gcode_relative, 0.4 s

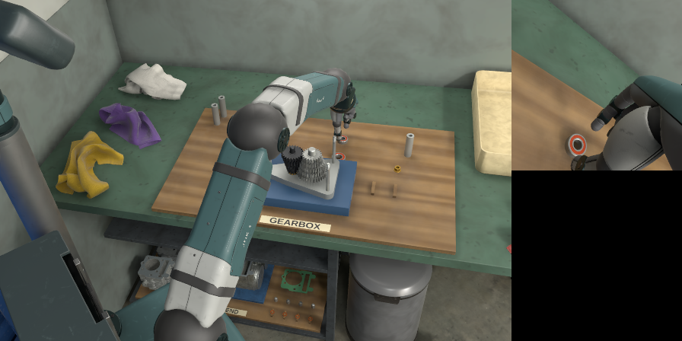R 681 355 54, 0 0 -100, 88 48 0, 23, tips 15 20 124, 15 72 125, 7 44 74. Base. Camera -69 -478 930, 37 64 -67, 83 -55 -7

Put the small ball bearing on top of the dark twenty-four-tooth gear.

G91 G1 X1.0 Y1.0 Z-2.4 A0.0 B0.0 C0.0 S23.3
